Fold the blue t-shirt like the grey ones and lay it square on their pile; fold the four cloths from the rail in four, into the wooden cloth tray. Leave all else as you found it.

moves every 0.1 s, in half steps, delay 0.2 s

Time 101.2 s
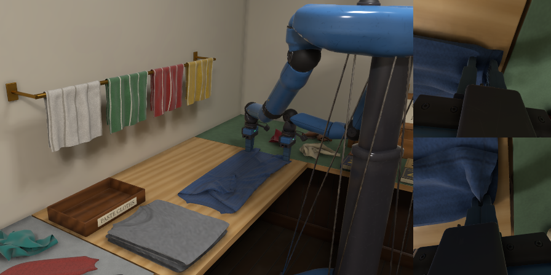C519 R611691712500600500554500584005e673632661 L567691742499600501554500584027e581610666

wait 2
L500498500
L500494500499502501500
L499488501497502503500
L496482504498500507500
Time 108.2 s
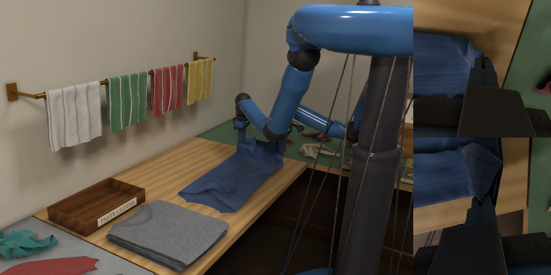C519 R600670695502599515554486583004e670632655 L554670727505596526553475581004e579628640

R484480477506500500500 L486480473509500495500
R489486483503500500500 L489486483507500496500
R495492491 L495494491
hold
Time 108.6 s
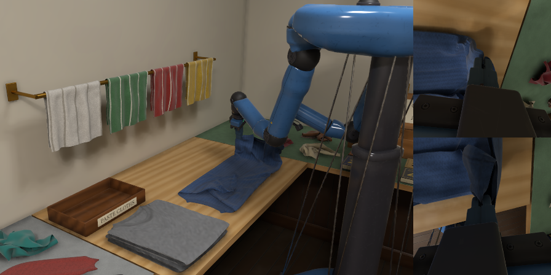C519 R596665689501598520554483583004e668632654 L550665721509594534552467579004e579630633

hold
hold
R501500499 B499501500
B497504500
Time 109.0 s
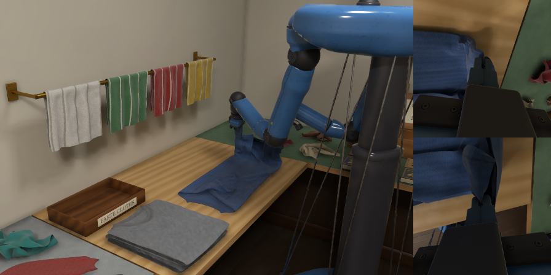C519 R596664689501598520554483583004e667632653 L550664721510593534552466579004e579631632

B494508500
B491513500
B488518500
B484522501
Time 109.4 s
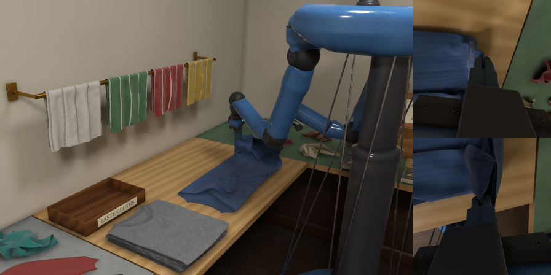C519 R595664686501598520554483583004e666632651 L548664718510594534552466579004e578631630

B481525501
B479529500
B478533500
R499500499 B475535501
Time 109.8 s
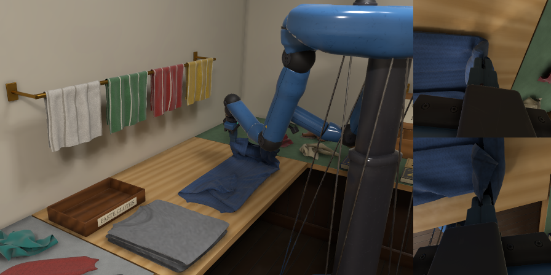C519 R588664675501598520554483583004e660632642 L541664707510593534551466579004e571631620

B473537501
B472539501
B472540500
B471541500
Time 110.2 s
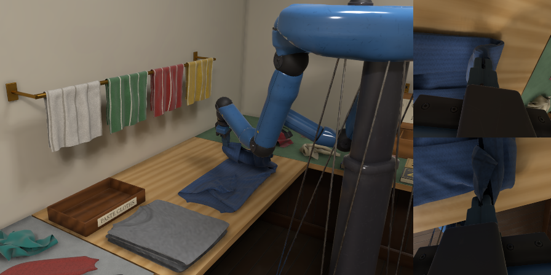C519 R577664659501598520553483583004e650632626 L531664691510593534551466579004e561631604

B471541501
B471541501
B471540501
B472538501
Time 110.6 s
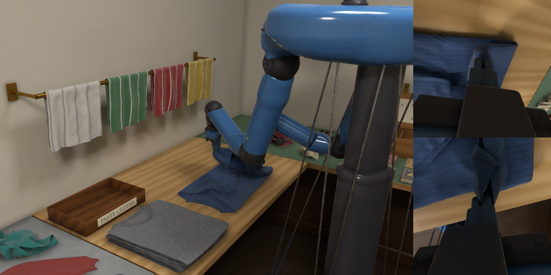C519 R565664640501598520553483583004e638632607 L518664672510593534551466579004e549631585

B474536501
B476534500
B478532500
B480528500
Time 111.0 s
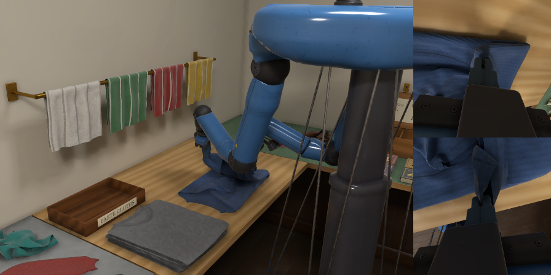C519 R554664622501598520553483583004e627632589 L507664653510593534551466579004e538631567

B483524501
B486520501
B489516500
B491512500
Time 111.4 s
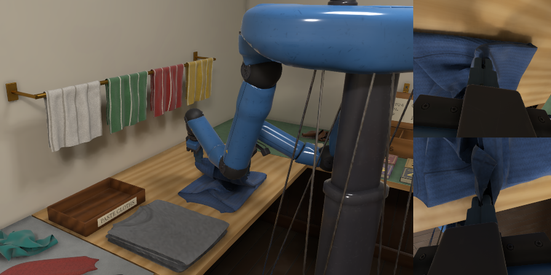C519 R546664609501598520553482583004e618632576 L499664641510593534551466579004e530631554

B495507500
hold
hold
hold
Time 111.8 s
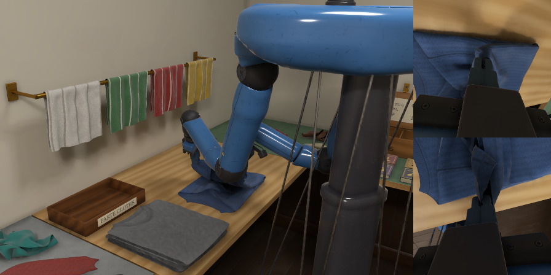C519 R543664605501598520553482583004e615632570 L496664636510593535551466579004e526631548

hold
hold
hold
hold
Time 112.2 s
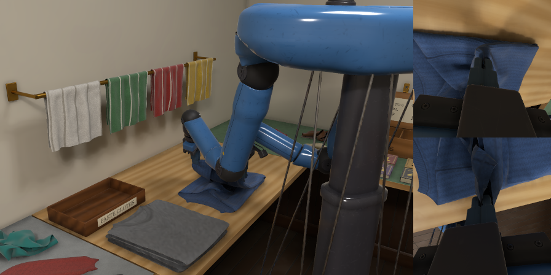C519 R543664605501598520553483583004e615632571 L497664637509594534551466579004e526631548

hold
hold
hold
R501500501 L501500501 B499501500
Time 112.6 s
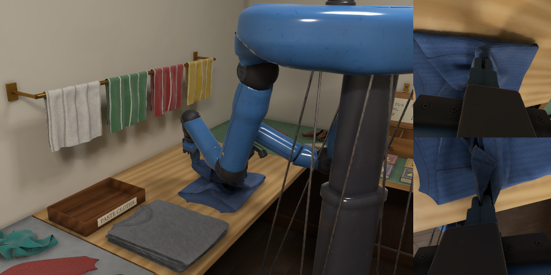C519 R543664605501598520553483583004e615632570 L497664637510593534551466579004e526631548

R504500504 L504498504 B498503500
R507498507 L505498506 B497505500
R507498510 L507498510 B497506500
R508500512 L509500513 B496507499
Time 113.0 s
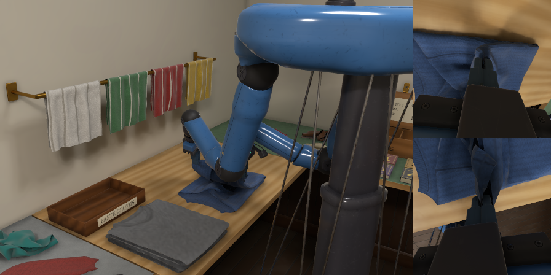C519 R543664605501598520553483583004e615632570 L497664637509593534551466579004e526630548

R511500515 L511500515 B494508499
R512498519 L512500519 B493510500
R515498519 L515498519 B493511500
R516500520 L515498519 B493512499
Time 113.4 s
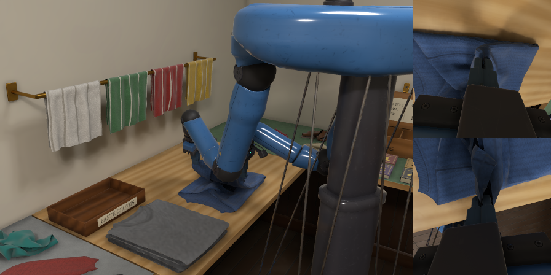C519 R543664605501598520553483583004e614632567 L497664637510594534551466579004e524630547

R516500523 L515500522 B492513499
R515498525 L516500523 B492513499
R516498523 L517498525 B492513499
R517500525 L517498525 B492513499
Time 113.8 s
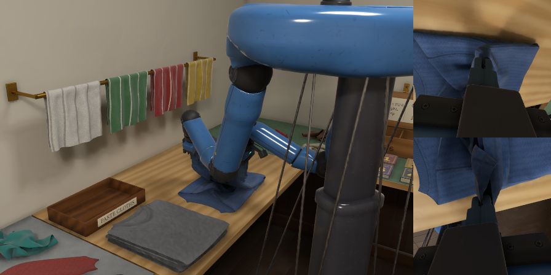C519 R543664605501598520553483583004e612633563 L497664637510594534551466579004e521629545

R517500525 L516498523 B492513499
R518500522 L515498522 B492513500
R516500520501498499500 L515498522501498499500 B492512500
R513500520 L513500520 B493511499
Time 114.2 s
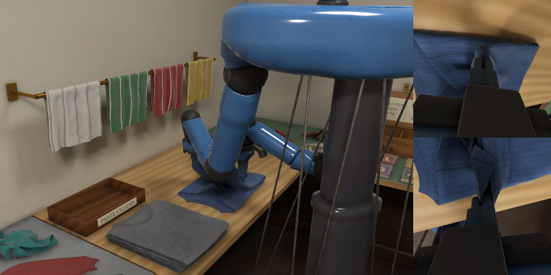C519 R543664605501598520554483583004e610633559 L497664637510594534551466579004e517627543

R513498520 L513500518 B494510499
R512498519 L513498518 B494510500
R511500515 L511500515 B495508500
R508500512 L508500512 B496507499
